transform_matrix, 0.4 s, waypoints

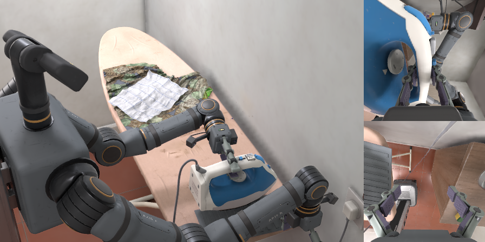R 599 -328 67, 0 0 -100, 0 -100 0, 106. L 540 -91 163, -23 -96 -15, -2 -15 99, 25. Camera -171 -1077 1342, 37 67 -64, 87 -49 0
right matrix: 1.000 0.000 -0.003 0.599 0.000 -1.000 0.001 -0.328 -0.003 -0.001 -1.000 0.067; gripper: 0.106
left matrix: 0.974 -0.016 -0.227 0.540 -0.227 -0.146 -0.963 -0.091 -0.018 0.989 -0.146 0.163; gripper: 0.025

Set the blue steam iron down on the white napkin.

right matrix: 1.000 0.000 -0.001 0.599 0.000 -1.000 -0.001 -0.328 -0.001 0.001 -1.000 0.068
left matrix: 0.997 0.026 0.076 0.555 0.079 -0.139 -0.987 0.077 -0.015 0.990 -0.140 0.165; gripper: 0.000
